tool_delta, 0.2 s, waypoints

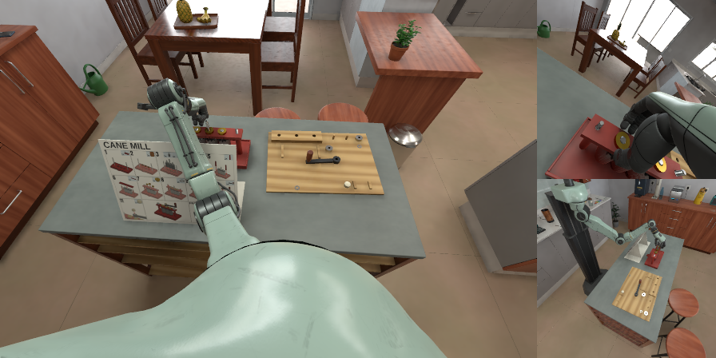R -281 592 640, -2 100 1, 14 -1 99, 39, tips 19 27 149, 31 85 150, 8 87 150, -14 48 80. Base. Head 11 56. Camera 752, 0 83 56, 100 0 0

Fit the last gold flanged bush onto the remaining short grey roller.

R501500487500500500499t500500500i500501500m500498500r500500500 B500500500
